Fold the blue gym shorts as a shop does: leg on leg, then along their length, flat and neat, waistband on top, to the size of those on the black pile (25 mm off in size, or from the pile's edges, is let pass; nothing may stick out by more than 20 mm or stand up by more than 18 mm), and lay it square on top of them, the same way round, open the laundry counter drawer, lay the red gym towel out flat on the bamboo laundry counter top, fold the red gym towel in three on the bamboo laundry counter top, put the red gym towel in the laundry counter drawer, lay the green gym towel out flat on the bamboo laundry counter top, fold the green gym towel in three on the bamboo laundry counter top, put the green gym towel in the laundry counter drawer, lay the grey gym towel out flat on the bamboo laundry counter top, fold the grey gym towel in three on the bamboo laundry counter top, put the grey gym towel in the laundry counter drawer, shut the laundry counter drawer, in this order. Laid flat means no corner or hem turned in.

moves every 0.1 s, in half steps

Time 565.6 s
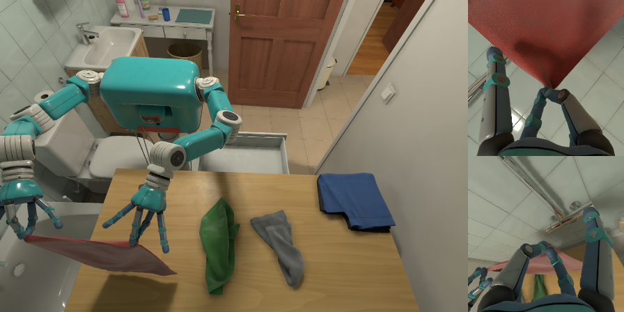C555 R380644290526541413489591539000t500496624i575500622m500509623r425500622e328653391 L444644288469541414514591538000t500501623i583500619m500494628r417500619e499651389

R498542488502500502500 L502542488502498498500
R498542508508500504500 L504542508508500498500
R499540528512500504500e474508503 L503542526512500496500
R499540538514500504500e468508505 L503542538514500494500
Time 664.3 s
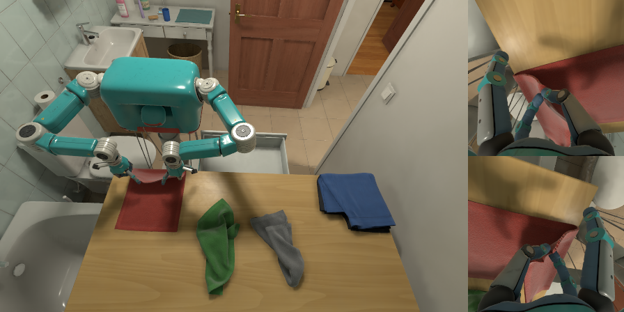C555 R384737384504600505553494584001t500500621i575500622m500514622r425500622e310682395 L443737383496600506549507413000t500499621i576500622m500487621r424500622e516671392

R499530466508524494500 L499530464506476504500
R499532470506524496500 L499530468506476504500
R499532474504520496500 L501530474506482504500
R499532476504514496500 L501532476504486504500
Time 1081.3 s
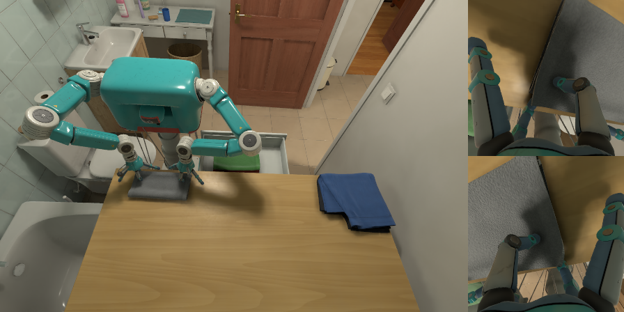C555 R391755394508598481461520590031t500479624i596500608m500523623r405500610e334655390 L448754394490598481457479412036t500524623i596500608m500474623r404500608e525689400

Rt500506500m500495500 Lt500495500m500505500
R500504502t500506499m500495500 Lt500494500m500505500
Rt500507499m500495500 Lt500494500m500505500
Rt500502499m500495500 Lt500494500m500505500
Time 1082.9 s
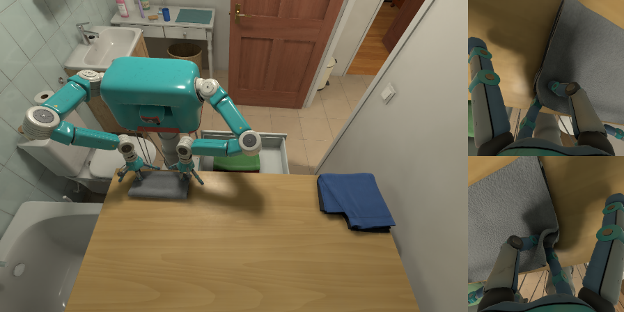C555 R392756394509598481461521590007t500481624i596500609m500502625r406500611e334656390 L448755394490598481457478412008t500514624i596500608m500492625r404500608e525689400

Rt500528483i495500504m500467466r505500504 Lt500492497m500512496
Rt500526484i495500504m500467468r505500504 Lt500482491i498500502m500523483r503500503
R498502502i495500504m500468469r505500504 Lt500474484i495500504m500532469r505500504
Ri495500504r505500504 Lt500473481i493500506m500534465r505500504
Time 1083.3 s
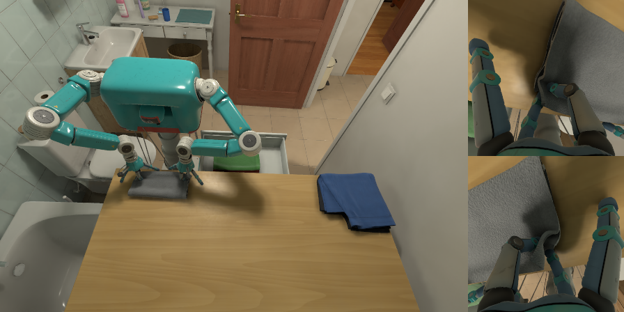C555 R392756394509598481461521590004t500484622i590500613m500502624r411500615e334656390 L448755394490598481457478412002t500511623i593500611m500495625r407500611e525689399

Ri494500504 Lt500475482m500535467r505500504
Ri494500504 Li495500504r505500504
R498496504500500500500i494500504 L502496502t500476483i495500504r505500504
R498482504i494500503 L502482502498500500500i495500503r506500504
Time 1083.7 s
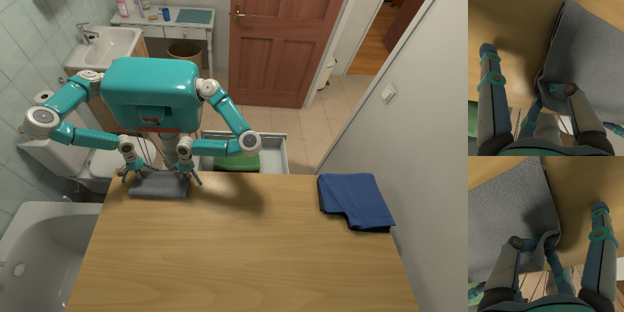C555 R392755394509598481461521589004t500484622i584500618m500502624r414500617e334656390 L448754394490598481457479412002t500510623i588500616m500495625r412500615e525689399

R498468502498502500500i494500503 L500470500m500535468r506500504
R498462500496502500500i495500503 L498464498496500500500i498500501r506500504
R498458500496500498500i495500503 L498460498i496500502r506500503
R500456498496500498500i496500502 L500458498496500502500i495500503r505500503
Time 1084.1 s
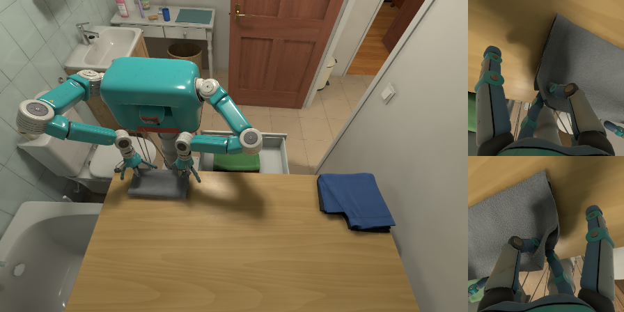C555 R391747394510597478461524589004t500485622i578500621m500502624r414500617e332650392 L448747393489597479457476413002t500510623i583500618m500495625r419500620e525685399

R500456498496500498500i498500501 L500456496496500502500i495500503
R502454496496500498500i499500500 L500456494496500502500i495500502r504500502
R500454496496500498500i499500500 L498456494496502502500i497500501r502500501
R500456494496500498500m500468470 L498456492496502500500i498500501
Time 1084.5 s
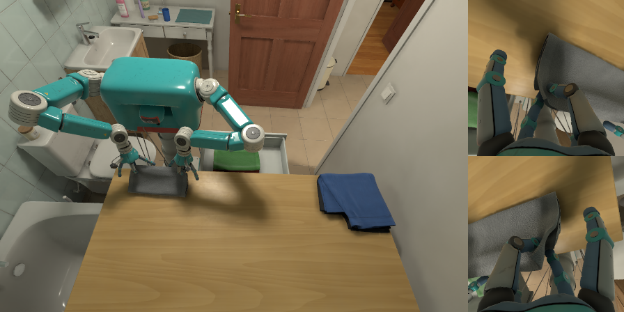C555 R392738393511596475462527588004t500485622i575500622m500502623r414500617e329642395 L447737391488596476456473414002t500510623i578500621m500495625r423500621e526680399

R502456494496500498500 L500458492496500500500i498500501r501500500e500468498
R502456494494500498500 L500458490494500502500e504468502
R500460492494502498500 L500460488494500502500i498500501
R502462488496504498500 L500462486496500502500r501500500
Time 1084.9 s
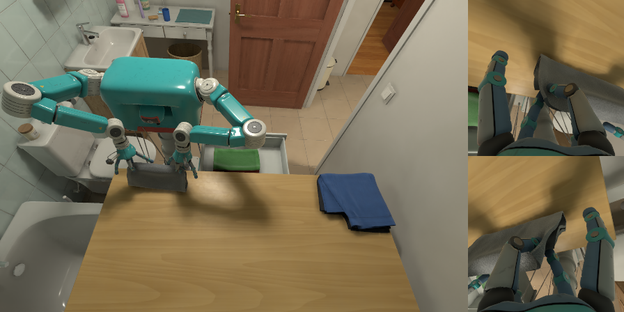C555 R392729391512595471463531588004t500485622i575500622m500502623r414500617e327636398 L447729389487595472457469415002t500510623i576500622m500495625r424500621e527673399

R502466484496504498500 L500464482496502502500
R501464478494504498500 L501466476494504502500
R499466476494504498500 L501468472494502502500
R499468472496504496500 L501468470494502502500
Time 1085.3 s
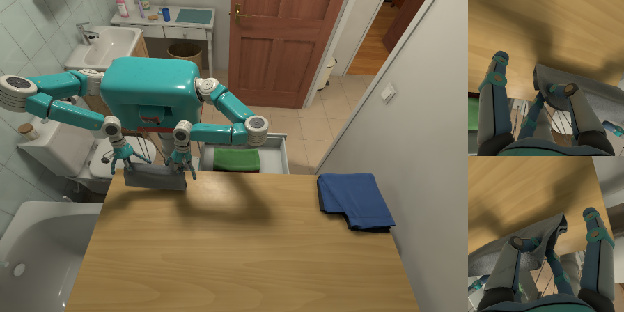C555 R392722385513594468466535587004t500485622i575500622m500502623r414500617e325632401 L448722383485594469456466417002t500510623i576500622m500495624r425500622e528669400

R501472468496504496500 L501470466494502500500
R501476466494504498500 L501474464494502500500
R501476466494504498500 L503478464494502502500
R501478468496504498500 L503478466496504502500
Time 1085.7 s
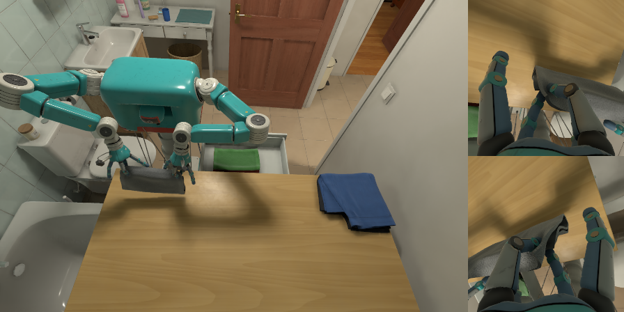C555 R392717378514592464470538587004t500484622i575500622m500501623r414500617e322631402 L448717375483593466455462419002t500510623i576500622m500495624r425500622e529667401

R501482470496504498500 L501480468496502500500
R501484472496504498500 L501484470496502500500
R499488480e502494504 L501488480496502502500
L502492492
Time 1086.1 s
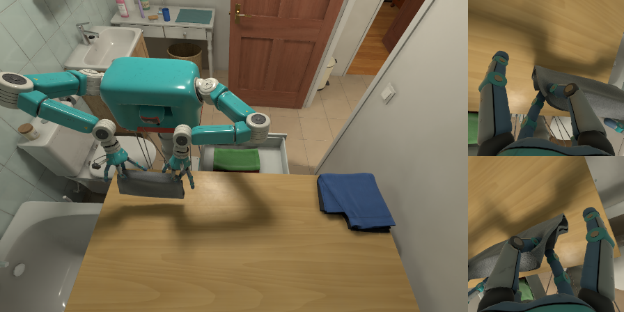C555 R392714372514592462472540587004t500484622i575500622m500501623r414500617e322630403 L448714369482592464454460421002t500510623i576500622m500495624r425500622e529666402

Lm500534468
hold
hold
hold
